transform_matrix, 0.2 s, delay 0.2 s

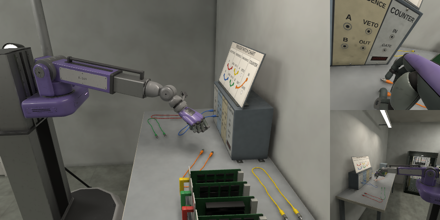R 759 -219 81, 21 11 -97, 75 -66 9, 7, tips 17 29 104, 18 66 105, 6 36 86, -8 31 79, -18 32 70. Base. Camera 628 -1193 589, -2 93 -37, 100 0 -5
matrix: 0.628 0.748 0.214 0.759 0.747 -0.657 0.107 -0.219 0.220 0.093 -0.971 0.081; gripper: 0.007; thumb: 0.017 0.029 0.104; index: 0.018 0.066 0.105; middle: 0.006 0.036 0.086; ring: -0.008 0.031 0.079; little: -0.018 0.032 0.070
base: 0.000 0.000 0.000

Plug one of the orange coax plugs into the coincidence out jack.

matrix: 0.474 0.876 0.091 0.746 0.863 -0.483 0.149 -0.283 0.175 0.007 -0.985 0.041; thumb: 0.017 0.030 0.104; middle: 0.006 0.036 0.087; ring: -0.008 0.031 0.078; little: -0.018 0.033 0.070
